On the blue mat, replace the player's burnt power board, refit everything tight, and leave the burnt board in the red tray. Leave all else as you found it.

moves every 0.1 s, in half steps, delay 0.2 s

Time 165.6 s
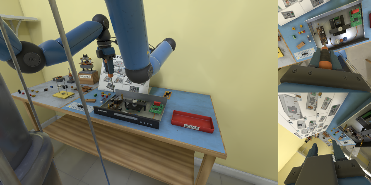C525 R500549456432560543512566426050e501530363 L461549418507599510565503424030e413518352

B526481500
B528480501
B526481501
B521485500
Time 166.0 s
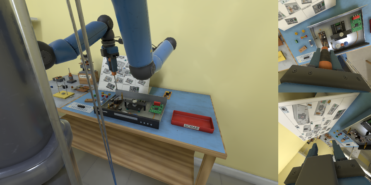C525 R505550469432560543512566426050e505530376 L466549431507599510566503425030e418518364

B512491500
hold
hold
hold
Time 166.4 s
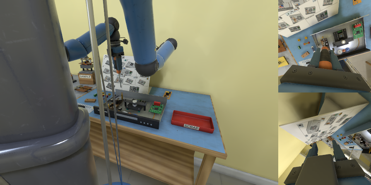C525 R508551477432560542512566426050e508530383 L469550440507599509566502425030e421518372

hold
hold
L503502507500500500500
hold
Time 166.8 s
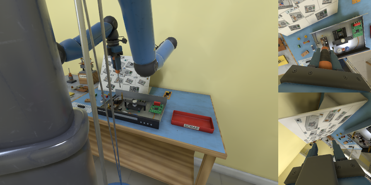C525 R507549475432560543512566426050e508530382 L468549437507599510566503425030e420518371

hold
hold
hold
L500500500502520502500
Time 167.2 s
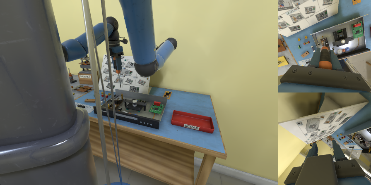C525 R507550476432560543512566426050e508530383 L469549438507599510566503425030e420518371

L500502502503542505500
L501504504503560507500
L502504502502574509500
L500502500504582509500
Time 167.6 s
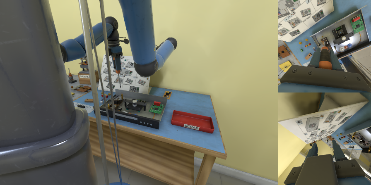C525 R507550476432560543512566426050e508530383 L468550438507599510548506412030e420518371

L498502500505584507500
L500504500505584507500
L500504502504584509500
L500504502504584509500
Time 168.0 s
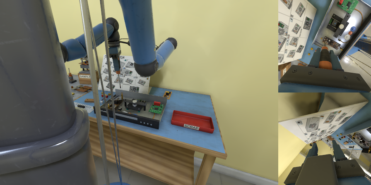C525 R507550476432560543512566426050e508530383 L469551438506599509480510402030e421518372

L500504502503584507500
L500504502503584507500
L500504502503582507500
L500502502503584507500
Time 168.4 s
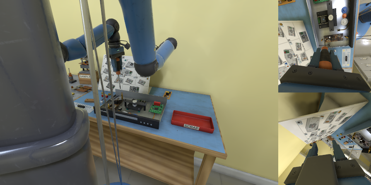C525 R507550476432560543512566426050e508530383 L469552439506600507425509434030e421517373

L502502502503584507500
L502504502503584507500
L500504502503584507500
L500504502503584507500
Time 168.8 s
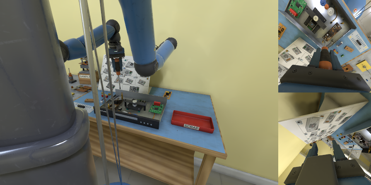C525 R507550476432560543512566426050e508530383 L469553440505600506401505491030e422516373

L500502502503584505500
L500502502503584505500
L500504502503584505500
L502504502501584506500
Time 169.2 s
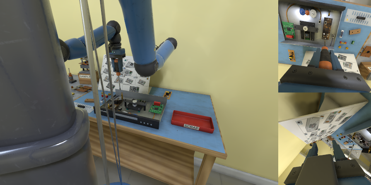C525 R507550476432560543512566426050e508530383 L469554440504600505411501546030e422516374

L500504500501584506500
L500504500501584504500
L500504502501584504500
L500502502501584504500
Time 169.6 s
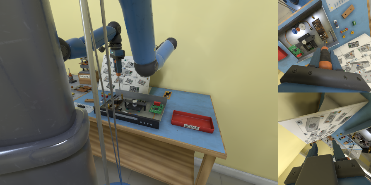C525 R507550476432560543512566426050e508530383 L469555440503600504456498590030e422515375

L500502502502586502500
L502502502502586502500
L502504502501584504500
L500504502501584504500
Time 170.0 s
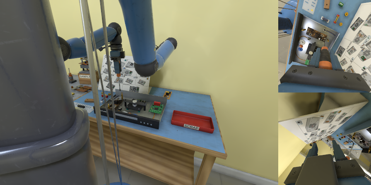C525 R507550476432560543512566426050e508530383 L469556441503600503519497598030e423515375

L500504502500584502500
L500504502500584502500
L500504502500584502500
L500502500500584502500
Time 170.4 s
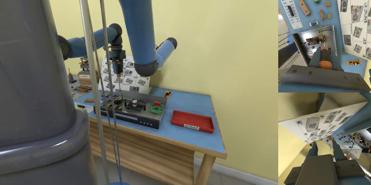C525 R507550476432560543512566426050e508530383 L469557442502600502579498562030e423514376

L500502500500578502500
L502502500502550502500
hold
L500498500500502500500
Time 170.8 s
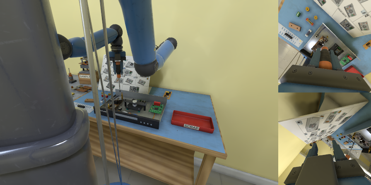C525 R507550476432560543512566426050e508530383 L469558442500600501599499513030e424513377

hold
L498498500500506500500
L500500500500536500500
L500502502498564500500
